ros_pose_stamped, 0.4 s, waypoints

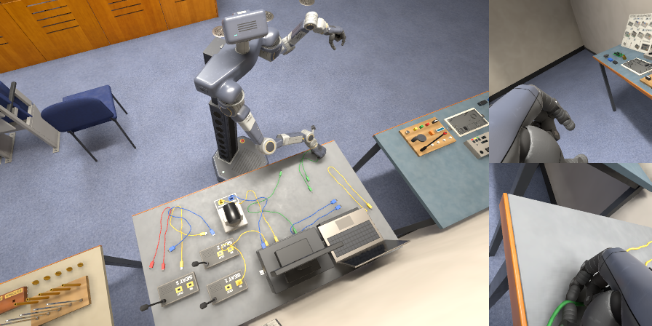R 580 29 -1, 0 0 -100, 99 16 0, 0, tips 17 35 105, 20 51 107, 6 45 65, -10 41 58, -21 41 52. L 411 469 475, 47 3 -88, -61 -72 -34, 19, tips 15 -23 124, 15 -71 126, 6 -44 74, -10 -40 66, -21 -39 60. Base. Camera 504 -865 1477, -20 38 -90, 88 47 0
right_pose: {position: {x: 0.5801, y: 0.0294, z: -0.0009}, orientation: {x: 0.648, y: 0.761, z: 0.001, w: 0.002}}
right_gripper: {position: 0.0000}
right_thumb: {thumb_x: 0.0175, thumb_y: 0.0354, thumb_z: 0.1053}
right_index: {index_x: 0.0198, index_y: 0.0514, index_z: 0.1069}
right_middle: {middle_x: 0.0065, middle_y: 0.0447, middle_z: 0.0647}
right_ring: {ring_x: -0.0098, ring_y: 0.0414, ring_z: 0.0581}
right_little: {little_x: -0.0214, little_y: 0.0413, little_z: 0.0523}
left_pose: {position: {x: 0.4112, y: 0.4687, z: 0.4750}, orientation: {x: -0.901, y: 0.361, z: -0.219, w: 0.102}}
left_gripper: {position: 0.0193}
left_thumb: {thumb_x: 0.0146, thumb_y: -0.0232, thumb_z: 0.1241}
left_index: {index_x: 0.0153, index_y: -0.0710, index_z: 0.1256}
left_middle: {middle_x: 0.0062, middle_y: -0.0438, middle_z: 0.0741}
left_ring: {ring_x: -0.0101, ring_y: -0.0405, ring_z: 0.0656}
left_little: {little_x: -0.0211, little_y: -0.0389, little_z: 0.0595}
base: {forward: 0.0000, left: 0.0000, turn_left: 0.000}

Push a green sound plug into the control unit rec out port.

right_pose: {position: {x: 0.5802, y: 0.0293, z: -0.0008}, orientation: {x: 0.648, y: 0.761, z: 0.001, w: 0.002}}
right_gripper: {position: 0.0188}
right_thumb: {thumb_x: 0.0174, thumb_y: 0.0234, thumb_z: 0.1063}
right_index: {index_x: 0.0168, index_y: 0.0704, index_z: 0.1078}
right_middle: {middle_x: 0.0065, middle_y: 0.0437, middle_z: 0.0737}
right_ring: {ring_x: -0.0099, ring_y: 0.0406, ring_z: 0.0637}
right_little: {little_x: -0.0210, little_y: 0.0390, little_z: 0.0599}
left_pose: {position: {x: 0.4112, y: 0.4687, z: 0.4749}, orientation: {x: -0.901, y: 0.361, z: -0.219, w: 0.102}}
left_gripper: {position: 0.0191}
left_thumb: {thumb_x: 0.0154, thumb_y: -0.0237, thumb_z: 0.1241}
left_index: {index_x: 0.0148, index_y: -0.0703, index_z: 0.1256}
left_middle: {middle_x: 0.0061, middle_y: -0.0440, middle_z: 0.0742}
left_ring: {ring_x: -0.0102, ring_y: -0.0412, ring_z: 0.0657}
left_little: {little_x: -0.0214, little_y: -0.0391, little_z: 0.0587}
base: {forward: 0.0000, left: -0.0003, turn_left: 0.000}
